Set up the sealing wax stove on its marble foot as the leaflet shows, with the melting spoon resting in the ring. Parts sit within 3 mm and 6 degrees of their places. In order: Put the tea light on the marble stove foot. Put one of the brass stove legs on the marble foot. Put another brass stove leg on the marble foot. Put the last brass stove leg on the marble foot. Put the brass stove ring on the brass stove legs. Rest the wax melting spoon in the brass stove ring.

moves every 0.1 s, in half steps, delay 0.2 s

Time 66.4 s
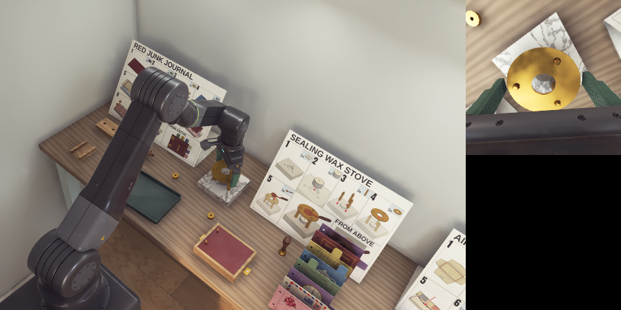C547 R528787492500600499462501592110e477667445

R490462502500504500500
R477450506500510500460
R454450513500518500460
R429460523500528500460
R417474530500532500500
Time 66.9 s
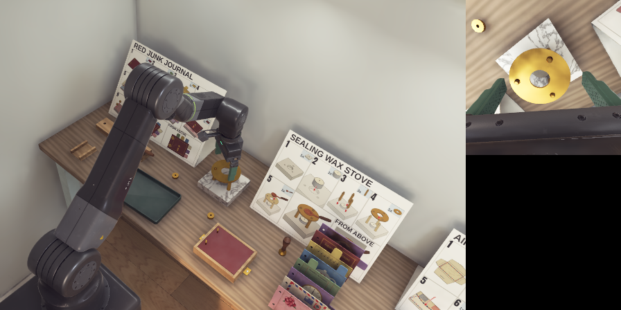C547 R525778493500600499467501594110e474663443

R417484530500534500460
R420492527500534500460
R422494525500534500464
R424496524500534502500
R424498526502534501500
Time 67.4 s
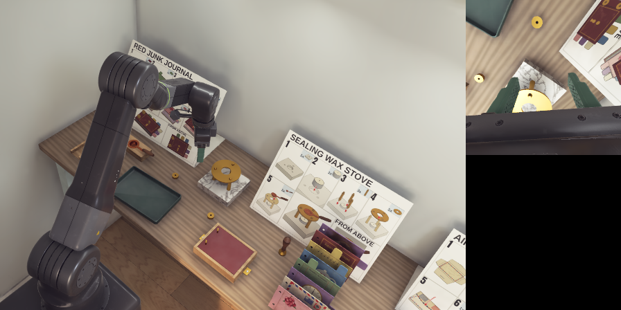C547 R505773501500600499495501600070e461657443

R424500526502536500500
R424500526500536500500
R424504526500534500500
R422510527500534500500
R422520525500534500500
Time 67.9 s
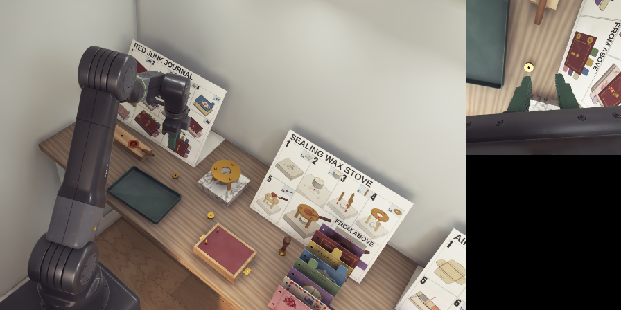C547 R482773509500600499531500595034e450655446

R424530524502532501500
R437542519502528501500
R456552515500524500500
R477548507500516500500
R492536500
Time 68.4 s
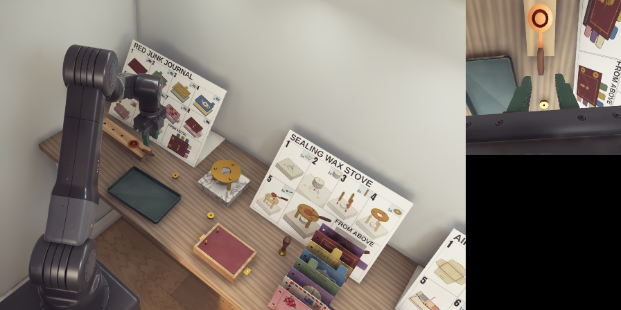C547 R463780516500600500556500583034e440659452

R499518496
hold
hold
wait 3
R501498498
hold
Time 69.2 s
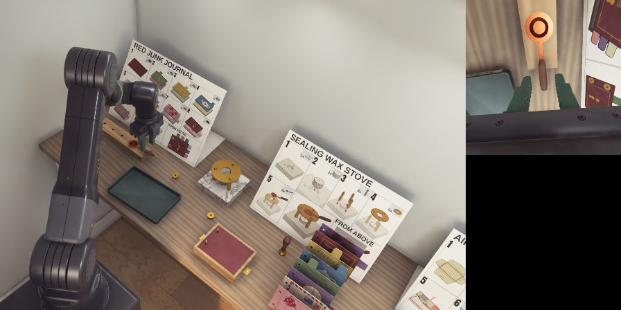C547 R460788517500600500562500579034e438663456

hold
R499506496
R499516496
R499528496500502500500
R499534496
R499528496
R501516498
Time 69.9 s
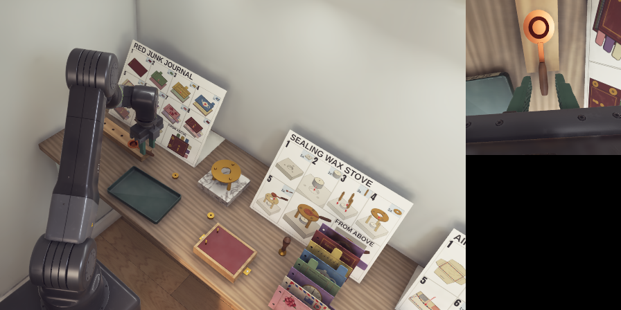C547 R460793517500600499563500578034e439665458

R501506498
hold
hold
R500498498500500500473
hold
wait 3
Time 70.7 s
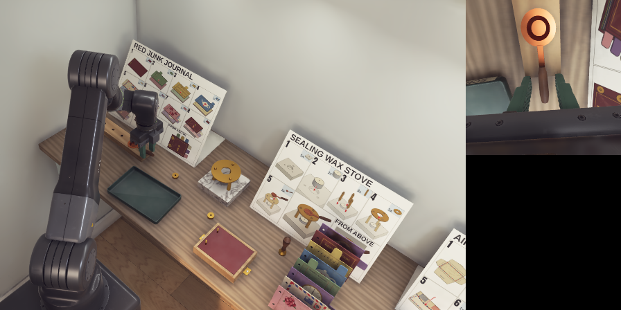C547 R460797517500600499563500578034e439668460

hold
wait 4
R500484498
R501468498
R507442494502496500500
R515424492500492500500
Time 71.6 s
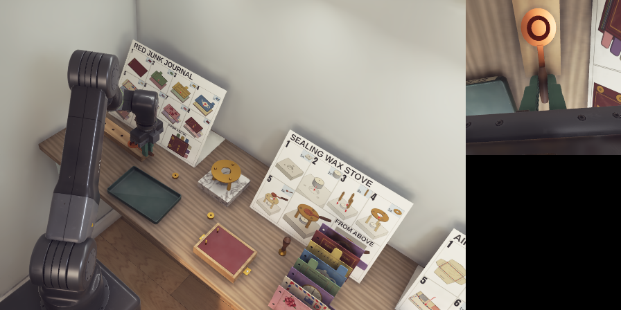C547 R460796517500600499563500578012e439667460

R532416488500490500500
R551424482500488500500
R572438475500486500500
R588454471500484500500
R597470467498484500500
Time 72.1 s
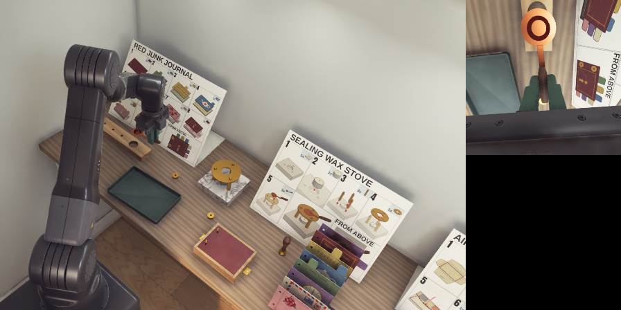C547 R467777515500600500556500583012e442657449

R601482466498484500500
R603492465500482500500
R604496463500480500500
R604498463500482498500
R605498465500482498500
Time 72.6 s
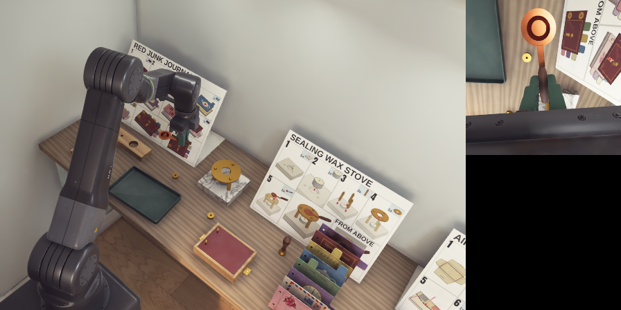C547 R491769507499600500544501590012e455655444

R605500465500482500500
R605502465502484500500
R603504465501484498500
R601508466500484498500
R592518470500488498500
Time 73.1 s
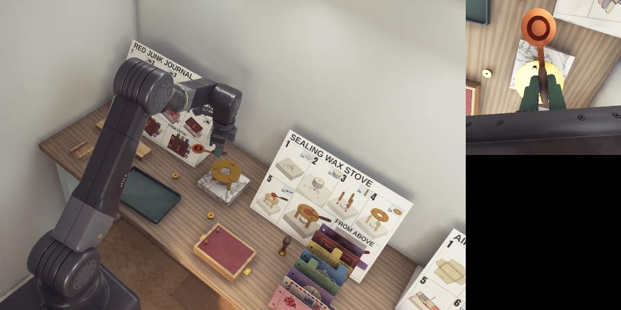C547 R523770496499600500526500597012e471659441

R576526474500490500500
R545528483
R517526494
R500516498
hold
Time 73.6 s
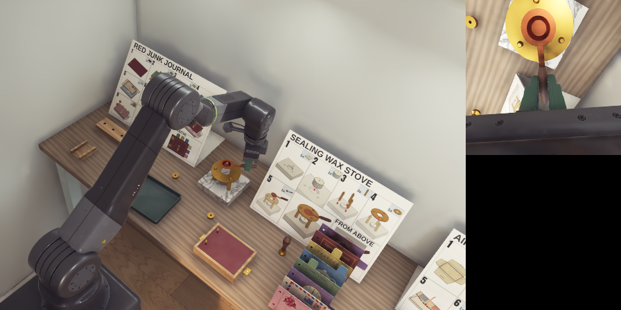C547 R546775489499600500515501599012e484667441

R498498499
hold
hold
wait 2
R496498501
hold
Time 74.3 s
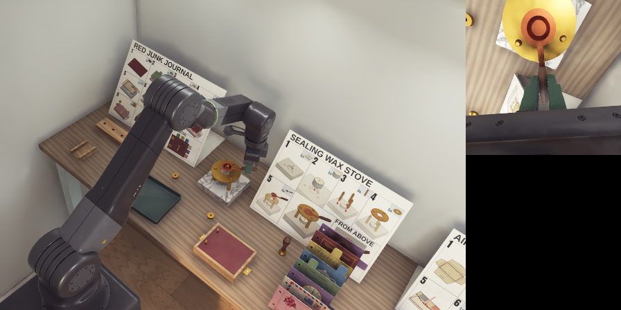C547 R546778489500600500515500599012e485668441

hold
hold
R500502498
R497506497
R497508497
R500510498
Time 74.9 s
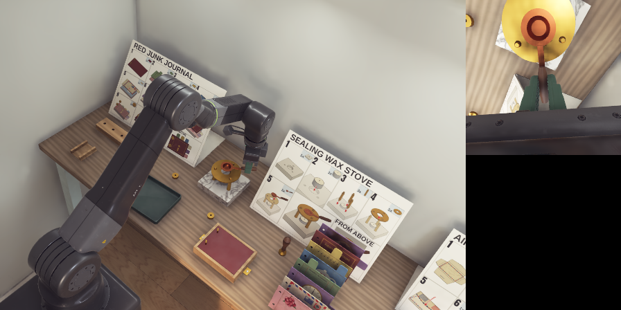C547 R546778489500600500515500599012e485668441

R500510500
R500510500
R498510499
R498510499
R498508499
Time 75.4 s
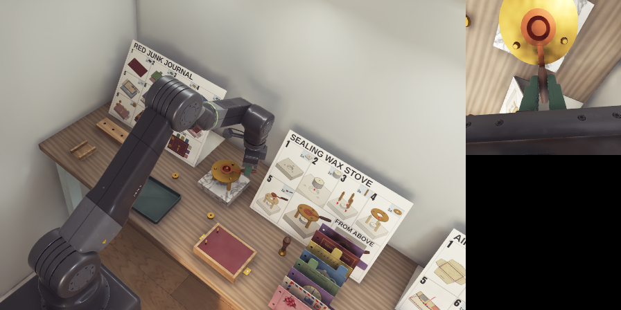C547 R546781489500600500515501599012e485670442

hold
hold
R500500498500500500518
hold
hold
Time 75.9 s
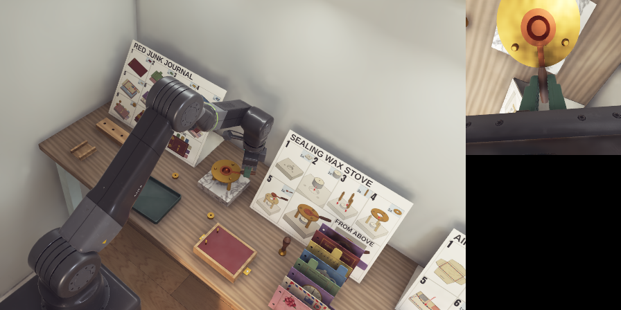C547 R546783489500600500515500599012e486671443

hold
hold
hold
R498494499
R498482499
R498466499
